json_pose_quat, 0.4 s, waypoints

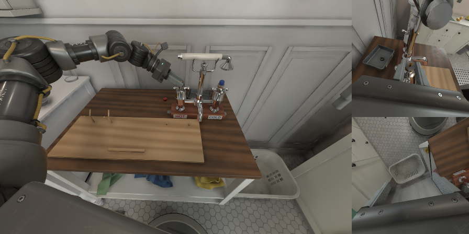R 473 -360 271, 0 0 -100, 0 100 0, 110. L 622 142 184, 12 -84 -53, -99 -15 0, 25. Base. Head 16 44. Camera 130 23 459, 69 20 -70, 27 -96 0
{"right": {"position": [0.473, -0.360, 0.271], "rotation": [0.001, 0.000, 1.000, 0.001], "gripper": 0.110}, "left": {"position": [0.622, 0.142, 0.184], "rotation": [0.316, 0.663, -0.572, 0.365], "gripper": 0.025}, "base": [0.000, 0.000, 0.000], "head": [0.279, 0.771]}

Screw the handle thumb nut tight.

{"right": {"position": [0.472, -0.360, 0.271]}, "left": {"position": [0.623, 0.140, 0.183], "rotation": [0.398, 0.496, -0.721, 0.274], "gripper": 0.009}}
